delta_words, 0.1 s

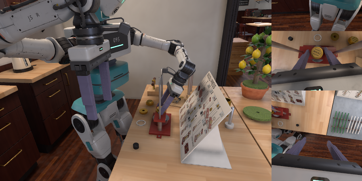R -110 221 413, 0 100 0, -21 0 -98, 96. L 106 469 799, -50 87 2, 4 0 100, 67. Base. Camera 571, -2 41 91, 100 6 0

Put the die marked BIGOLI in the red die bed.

R right 0 L down 1 tipaway 0 open 1 B500500500
